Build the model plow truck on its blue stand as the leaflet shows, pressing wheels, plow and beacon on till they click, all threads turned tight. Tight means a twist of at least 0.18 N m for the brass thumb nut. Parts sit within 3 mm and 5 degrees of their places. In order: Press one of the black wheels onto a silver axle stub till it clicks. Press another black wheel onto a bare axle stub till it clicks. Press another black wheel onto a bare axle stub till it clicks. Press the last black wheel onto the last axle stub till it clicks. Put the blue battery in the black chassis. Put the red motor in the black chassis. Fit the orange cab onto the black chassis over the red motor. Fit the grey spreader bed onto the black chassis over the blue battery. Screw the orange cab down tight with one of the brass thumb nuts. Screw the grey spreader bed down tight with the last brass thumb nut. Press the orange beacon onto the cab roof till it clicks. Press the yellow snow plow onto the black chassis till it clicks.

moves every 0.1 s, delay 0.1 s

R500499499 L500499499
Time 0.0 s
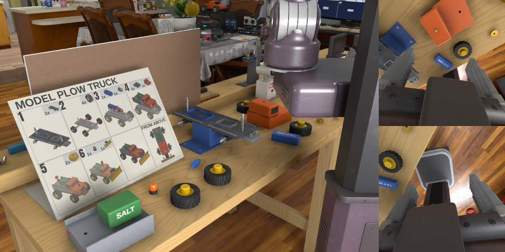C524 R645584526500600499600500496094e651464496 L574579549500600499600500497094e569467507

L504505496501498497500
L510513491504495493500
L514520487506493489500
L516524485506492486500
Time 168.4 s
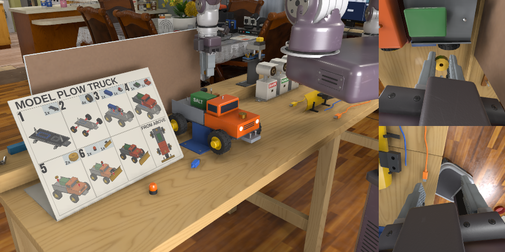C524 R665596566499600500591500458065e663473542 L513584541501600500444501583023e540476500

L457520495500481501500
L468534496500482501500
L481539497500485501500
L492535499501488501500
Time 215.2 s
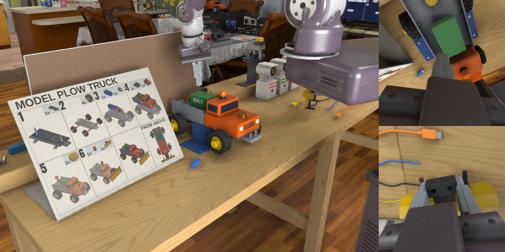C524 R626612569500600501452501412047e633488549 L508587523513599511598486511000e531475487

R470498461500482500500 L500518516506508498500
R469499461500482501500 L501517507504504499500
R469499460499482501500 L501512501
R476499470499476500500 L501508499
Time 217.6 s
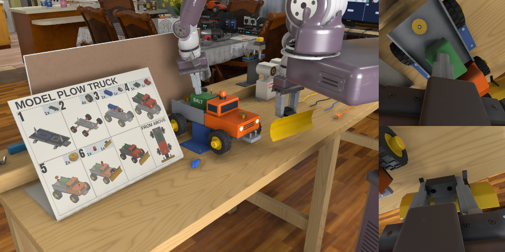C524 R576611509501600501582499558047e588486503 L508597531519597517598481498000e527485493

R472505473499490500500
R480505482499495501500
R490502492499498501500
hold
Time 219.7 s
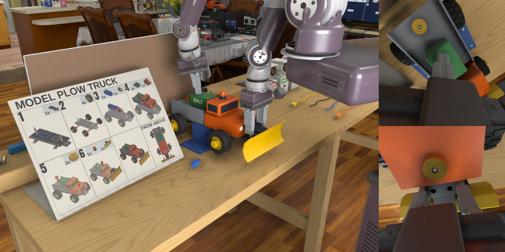C524 R551615489502600499572499569047e582495488 L508597531519597517598481498000e527485493

hold
R500501502
R500502502
R500502501
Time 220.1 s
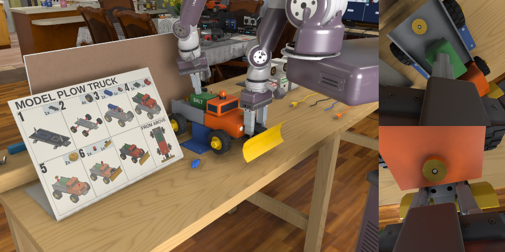C524 R551615490502600499572499569047e582496488 L508597531519597517598481498000e527485493

R500503500
R500504500
R500504501
R500502501
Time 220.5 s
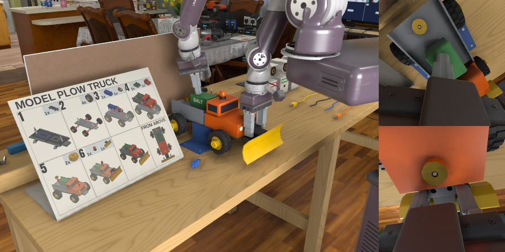C524 R551617489502600499572499569047e581497488 L508597531519597517598481498000e527485493

hold
hold
R500502501 L501505500
R500504501 L501503500
R501504500
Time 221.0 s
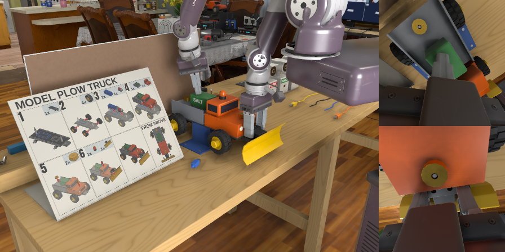C524 R551617490502600499572499569047e581498489 L508597531519597517598481498000e527485493

R501504500
hold
hold
R501504500 L501506500
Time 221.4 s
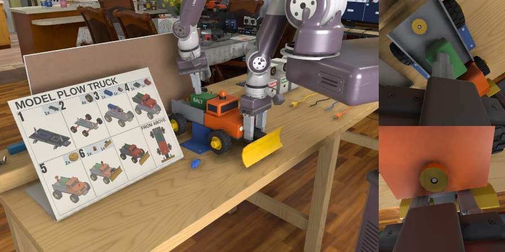C524 R551619490502600499572499569047e581499489 L508597531519597517598481498000e527485493

R501507500 L501509500
R501508500 L501511500
R501510500 L501513500
hold
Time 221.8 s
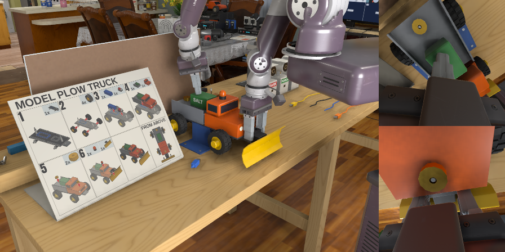C524 R551619490501600499572500569047e581500489 L508597531518597517598482498000e526486493

R501509500 L501512500
R501506500 L501508500
R501502500 L501504500
R501500500 L501502500
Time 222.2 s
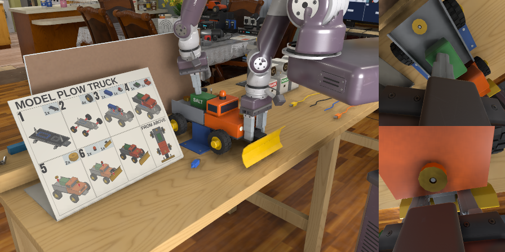C524 R551619490501600499572500569047e581500489 L508597531518597517598482498000e527486493

R501499500 L502499499
L503489497
L506480491
L514484476
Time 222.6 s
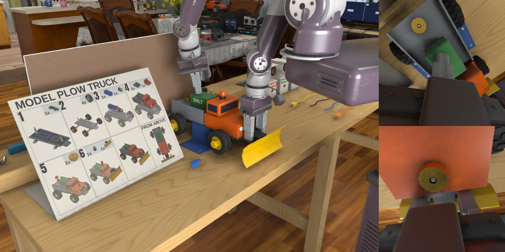C524 R551619490501600499572500569047e581499488 L509595531519597517598481498000e527484492

L522494462
L525499457
L525501457
L520506465
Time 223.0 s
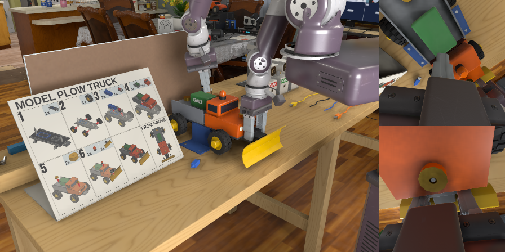C524 R551619490501600499572500569047e581499488 L518591514519597518598481498000e533474481

L514510476
L508510488
R500498500 L504508496
R500496500 L501506500
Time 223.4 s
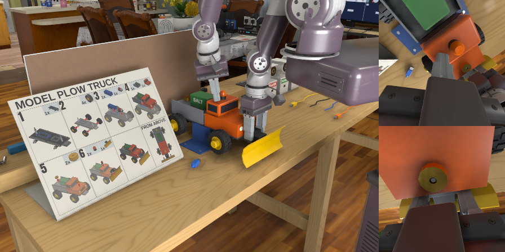C524 R551619490501600499572500569047e581499488 L523594506519597518598481498000e534475478

R500494500 L501505500
hold
hold
R501497500 L502504500
R501499500 L502501500
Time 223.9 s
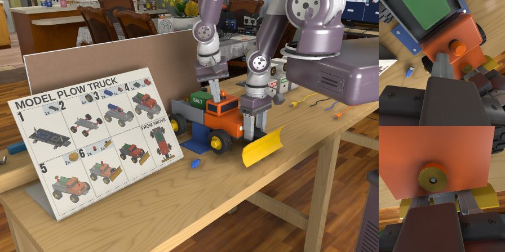C524 R551619490502600499572500569047e581499489 L523595506519597517598481498000e534476479

L502495500
L501488500
L501480500
L501477499
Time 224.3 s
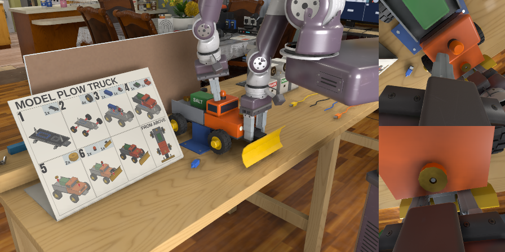C524 R551619490501600499572500569047e581499488 L523593506519597517598481498000e535474478

L502484499
hold
hold
hold
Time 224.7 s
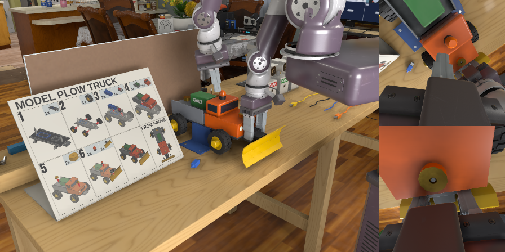C524 R551619490502600499572500569047e581499489 L523586506519597517598481498000e537469476

L501499500
hold
hold
L502499501
hold
